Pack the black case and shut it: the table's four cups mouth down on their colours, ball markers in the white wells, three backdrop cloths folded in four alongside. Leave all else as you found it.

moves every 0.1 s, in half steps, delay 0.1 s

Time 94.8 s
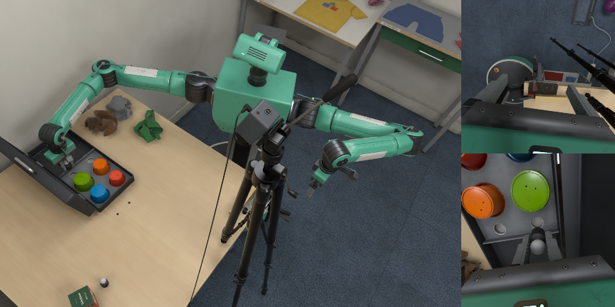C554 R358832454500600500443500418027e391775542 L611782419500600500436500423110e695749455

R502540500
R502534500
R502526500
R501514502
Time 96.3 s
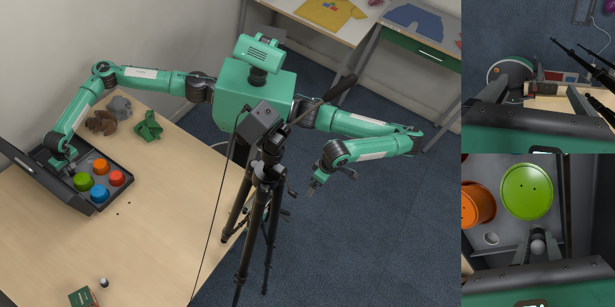C554 R359842454500600499443500418027e391776541 L611782419500600500436500423110e695749455

R503506503
R503506503
R501506502
R501506502502500500500
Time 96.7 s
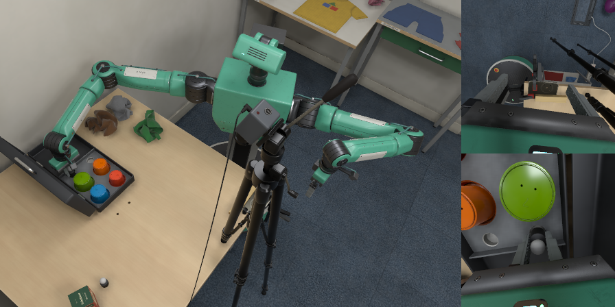C554 R359844454500600499443500418027e391777541 L611782419500600500436500423110e695749455

R501504502
R501504502
R501504502
R501506502
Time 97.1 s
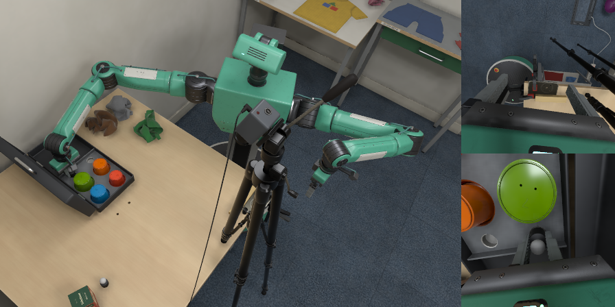C554 R359845454500600500443500418027e391777541 L611782419500600500436500423110e695749455

R502504500
R502504500
R502504500
R501504502
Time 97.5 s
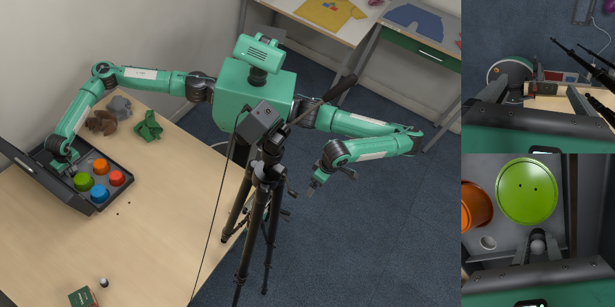C554 R359847454500600500443500418027e391777541 L611782419500600500436500423110e695749455

R501504502
R501506502
R502498500
hold
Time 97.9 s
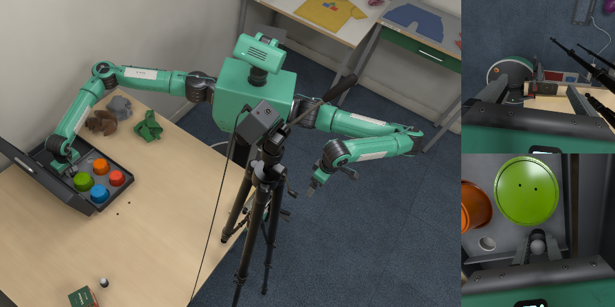C554 R359847454500600500443500418027e391777541 L611782419500600500436500423110e695749455

hold
R501498502
hold
hold
R501498502500500500510
R501498502500500500509
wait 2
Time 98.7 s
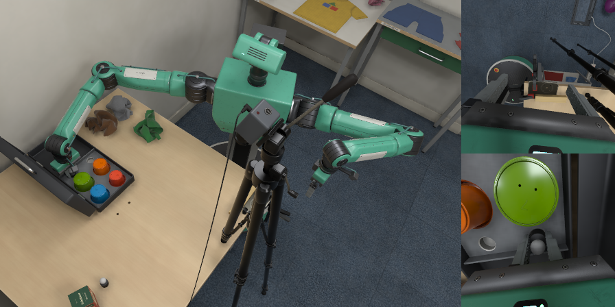C554 R359847454500600500443500418027e391777541 L611782419500600500436500423110e695749455

hold
hold
R500498500
hold
hold
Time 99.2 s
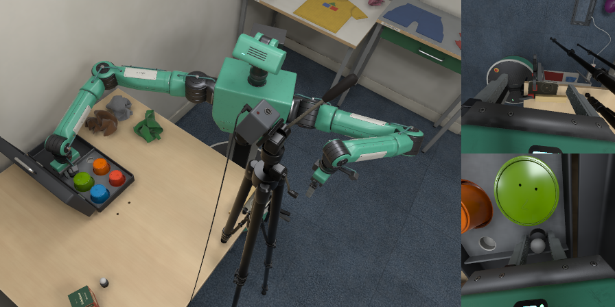C554 R359847454500600500443500418036e391777541 L611782419500600500436500423110e695749455

R502496500
R502486500
R502474500
R501460502
R501452502
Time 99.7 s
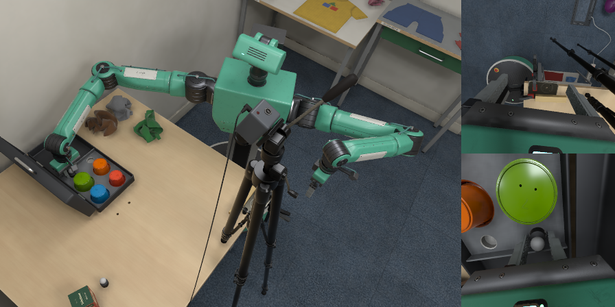C554 R359844454500600500443500418036e391776541 L611782419500600500436500423110e695749455

R502448500
R502450499
R502458500
R502466500
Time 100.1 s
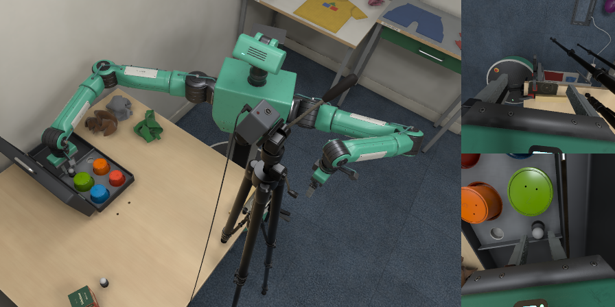C554 R359834454500600500443500418036e391776542 L611782419500600500436500423110e695749455

R501480502
hold
hold
hold
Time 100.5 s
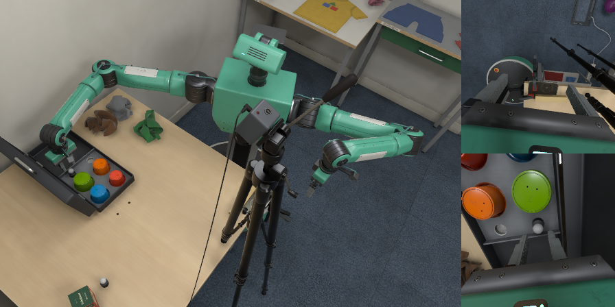C554 R359831454500600500443500418036e391776542 L611782419500600500436500423110e695749455

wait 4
R518494492498504500500
R540490481496510501503
R562484468496514501500
R574480459494516500504
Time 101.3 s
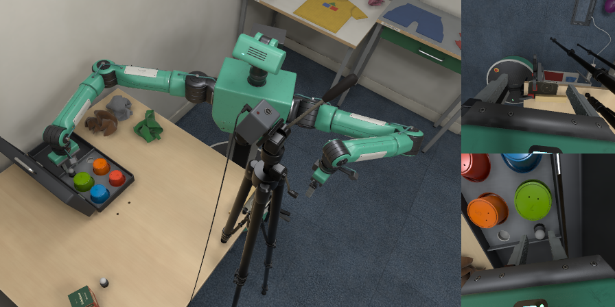C554 R366829451500600498438498421039e391775542 L611782419500600500436500423110e695749455

R582478454493518502500
R581478456493520502500
R580480454494520500500
R576482451494520500503
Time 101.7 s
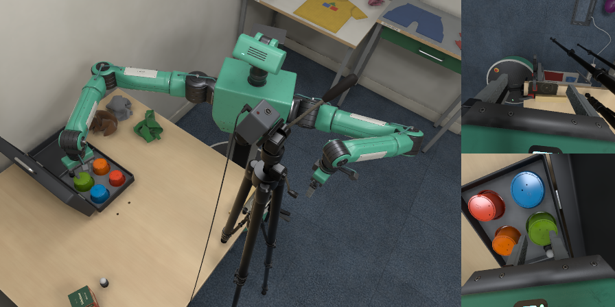C554 R383825441498600494428494431041e390775537 L611782419500600500436500423110e695749455

R571486446492522500500e499492456 Le499500498
R567490440490524500500
R558494434488528497500
R554498431488530497500
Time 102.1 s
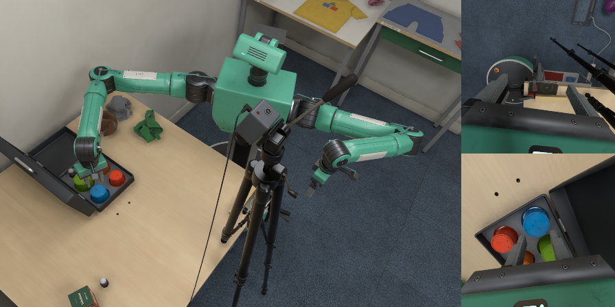C554 R396823428497599488417491445044e390774528 L611783419500600500436500423110e695749455

R551500426488532497500
R552500424488532499503
R552498424488532499500
R550498426488530497500
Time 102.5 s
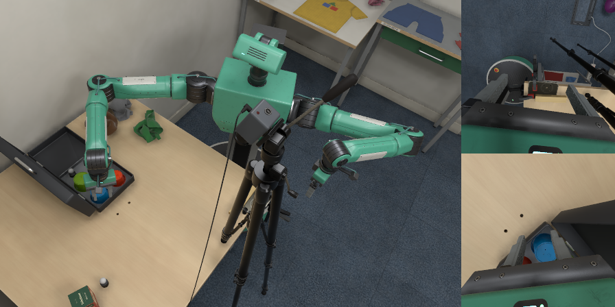C554 R407824412495598481406488467047e392775514 L611783419500600500436500423110e695749455

R550498426486530497500
R548500425486530499500e519496431 Le497500497
R546502425488532499500
R540502423488532499500
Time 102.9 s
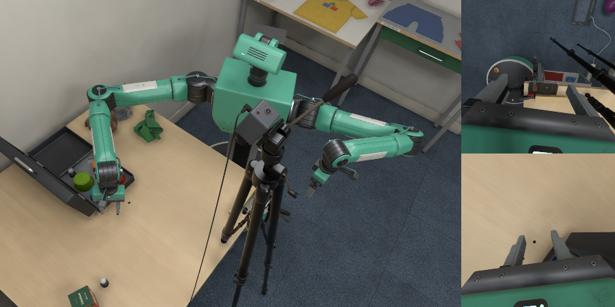C554 R417824396491596474401488490047e396774500 L611783419500600500436500423110e695749455

R532506421486528497500
R520508419486524497500
R509514414484524496500
R502518410484522496500
